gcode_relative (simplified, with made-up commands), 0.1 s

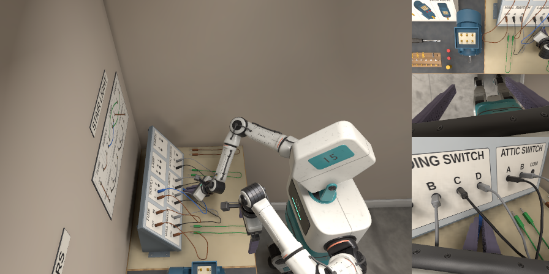R 542 -393 819, 52 -46 -72, -66 -75 0, 10. L 365 74 1229, 0 0 -100, 0 -100 0, 128. Base. Camera 580 608 2427, -9 -64 -76, -99 17 -2

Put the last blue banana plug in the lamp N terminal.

T1 G91 G1 X-3.4 Y1.3 Z1.6 A0.0 B0.0 C0.0 S0.0
